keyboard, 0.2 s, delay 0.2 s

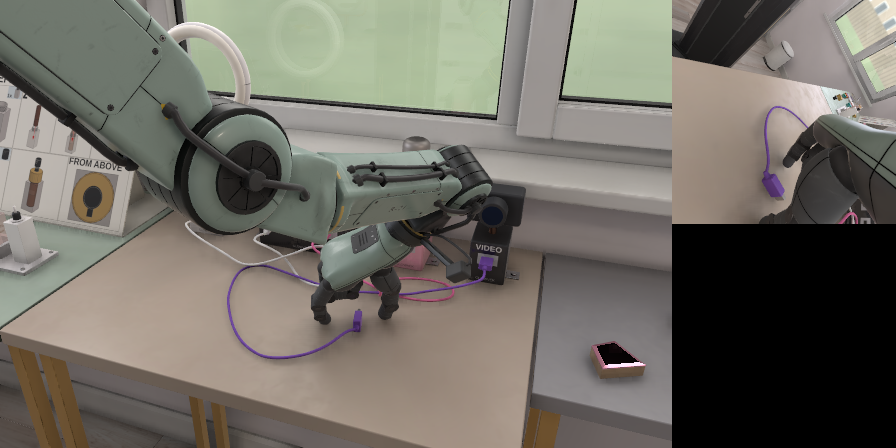R 20 494 705, -1 94 33, -100 2 -9, 47, tips 19 10 149, 20 98 150, 8 52 85, -13 49 75. Base. Camera 514, 0 44 90, 100 1 0

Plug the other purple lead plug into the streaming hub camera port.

> d1 r7 k5 e10 l4
